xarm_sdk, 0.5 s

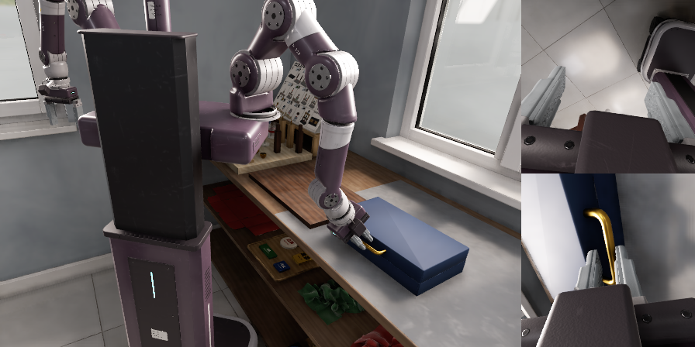R 27 -507 74, 36 -52 -77, -54 56 -63, 19. L 203 516 258, 0 0 -100, 0 -100 0, 94. Base. Camera -825 -400 645, 89 19 -42, 22 -97 3
right.set_servo_cartesian([26.9, -506.6, 74.2, -140.6, -4.4, -139.8])
right.set_gripper_position(171)
left.set_servo_cartesian([202.7, 516.2, 258.3, 180.0, 0.0, 0.0])
left.set_gripper_position(850)
base.move(0.0, 0.0, 0.0)

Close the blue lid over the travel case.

right.set_servo_cartesian([14.4, -484.8, 164.4, -140.8, -4.0, -140.0])
right.set_gripper_position(636)
left.set_servo_cartesian([202.4, 517.2, 257.8, 179.9, 0.0, 0.0])
